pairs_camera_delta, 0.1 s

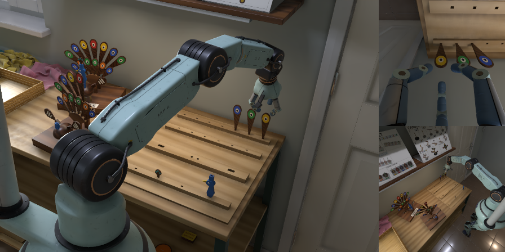R 281 -66 1465, 13 60 79, -55 -62 56, 43, tips 0 -30 147, 25 15 147, -25 15 147. Base. Camera 919, 3 -83 -56

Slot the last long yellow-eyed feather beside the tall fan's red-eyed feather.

position x=+0 y=+2 z=+1 rotation rx=+0.0 ry=+0.1 rz=+0.0 grip=-2 thumb thumb_x=+0 thumb_y=+2 thumb_z=+0 index index_x=-2 index_y=-1 index_z=+0 middle middle_x=+3 middle_y=-2 middle_z=+0 | base forward=+0 left=+0 turn_left=+0.0
